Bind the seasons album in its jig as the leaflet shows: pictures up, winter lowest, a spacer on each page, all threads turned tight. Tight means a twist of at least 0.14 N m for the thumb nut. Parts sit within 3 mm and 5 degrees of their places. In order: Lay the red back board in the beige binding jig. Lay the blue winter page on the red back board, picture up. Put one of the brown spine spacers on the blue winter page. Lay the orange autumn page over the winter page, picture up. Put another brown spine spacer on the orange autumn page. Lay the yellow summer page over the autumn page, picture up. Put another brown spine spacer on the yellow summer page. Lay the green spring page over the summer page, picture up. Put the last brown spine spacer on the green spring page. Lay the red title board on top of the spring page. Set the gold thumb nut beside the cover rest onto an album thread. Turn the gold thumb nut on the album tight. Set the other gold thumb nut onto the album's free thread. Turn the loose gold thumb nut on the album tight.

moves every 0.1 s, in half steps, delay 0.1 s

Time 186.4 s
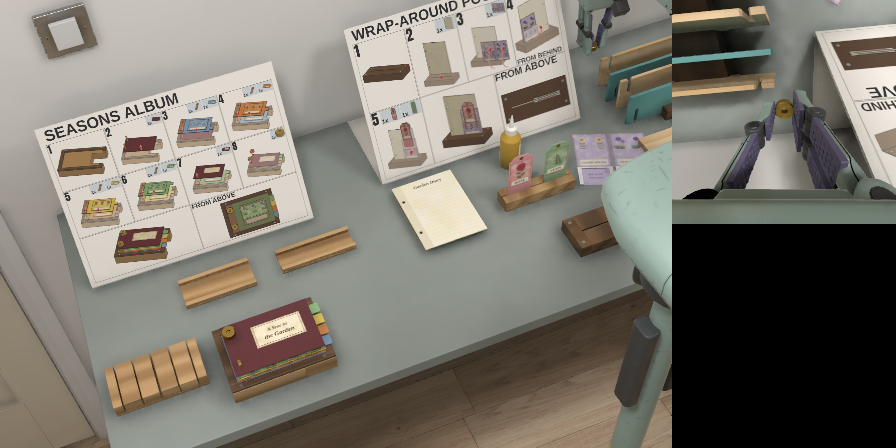C549 R603802619497600500403497474020e648759540

R500456407497500500500e560462449
R479468410e539464460
R450480412
R430490414497500500500
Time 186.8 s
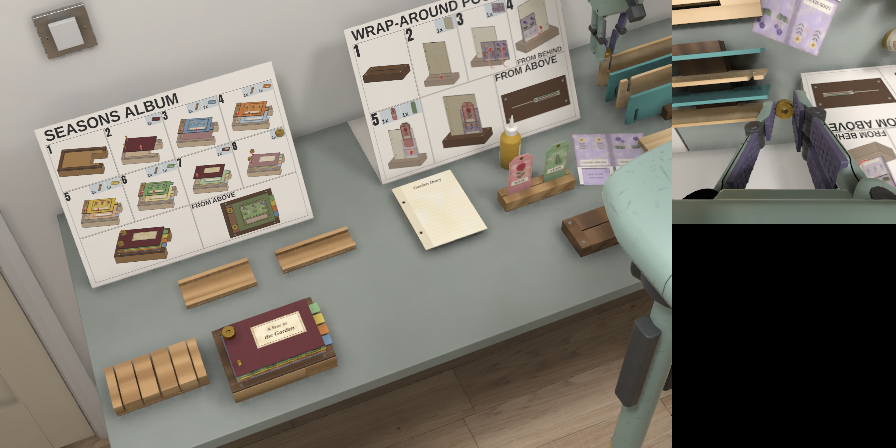C549 R602793600497600500403497474020e658753531

R423492416
R419492414
R419492414499496501500
R420494418499490501500
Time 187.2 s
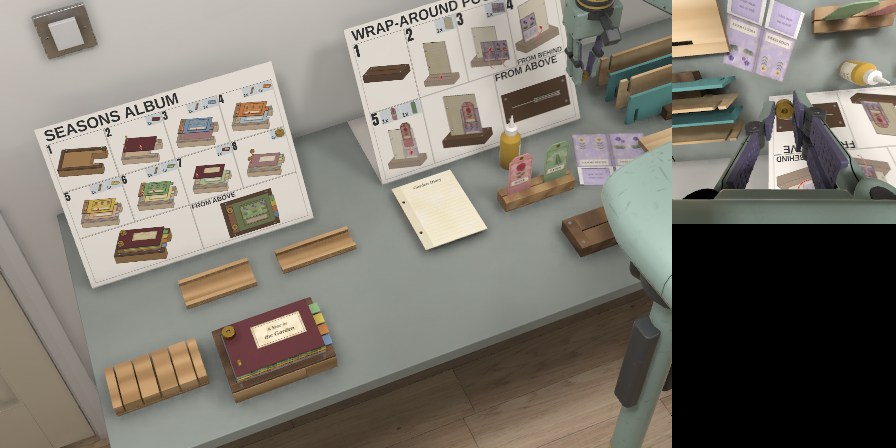C549 R586791582498600500403498474020e658750530

R417496421500484500500
R413500422500478500500
R409502424499474501500
R412504429499474501500e450486528
